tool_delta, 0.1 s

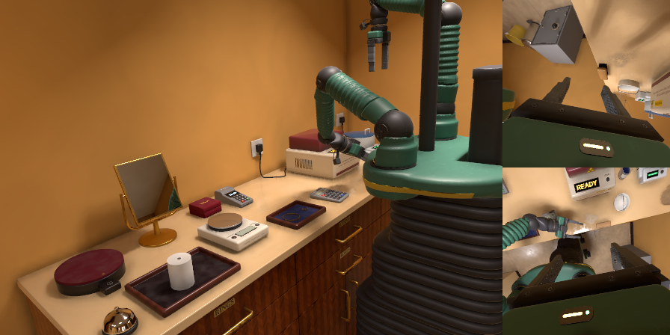R 528 88 1636, 0 100 0, 68 0 73, 110. L 491 482 1613, 79 54 27, -35 5 93, 72. Base. Camera 1492, -2 28 96, 100 9 0

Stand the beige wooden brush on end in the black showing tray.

R500500500 L478524549483501491500
